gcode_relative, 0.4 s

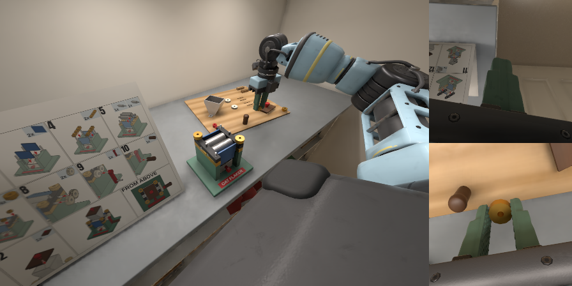R 467 -552 81, 0 0 -100, -21 -98 0, 24. L 374 362 248, 0 0 -100, 26 97 0, 0. Base. Head -42 44. Camera 191 -55 386, 54 -48 -69, -67 -75 0

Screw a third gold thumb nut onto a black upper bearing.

T1 G91 G1 X-5.1 Y46.1 Z19.0 A-0.5 B-0.2 C43.1 S0.0
T2 G91 G1 X0.0 Y0.0 Z0.0 A0.0 B0.0 C0.0 S0.2
